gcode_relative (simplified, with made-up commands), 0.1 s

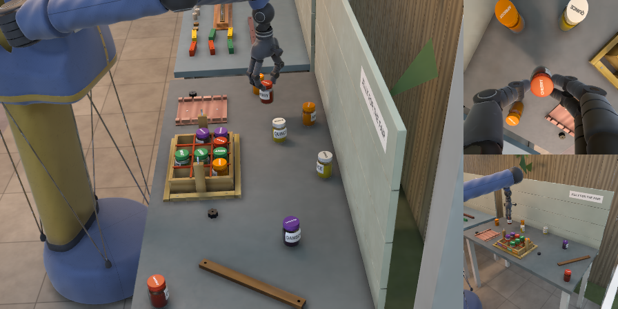R 761 131 151, 1 1 -100, -63 -78 -1, 36, tips 0 -29 176, 15 29 178, -15 29 178. Base. Camera 1214 -1734 1185, -25 78 -58, 96 27 -6

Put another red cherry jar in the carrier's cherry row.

G91 G1 X-9.3 Y-19.5 Z6.0 A0.0 B0.0 C0.0 S20.6
